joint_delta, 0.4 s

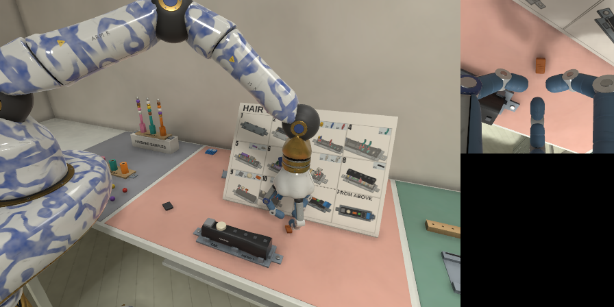R joints 37 64 -33 81 42 48 5, 354 -456 44, 0 1 -100, 3 -100 -1, 24, tips 0 -20 133, 17 10 132, -17 10 133. Torso joints 578. Base. Camera -145 -545 467, 81 40 -44, 43 -90 -2

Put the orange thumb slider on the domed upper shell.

R504509505496506490502499t500501501i501501500m500500500 B500500500
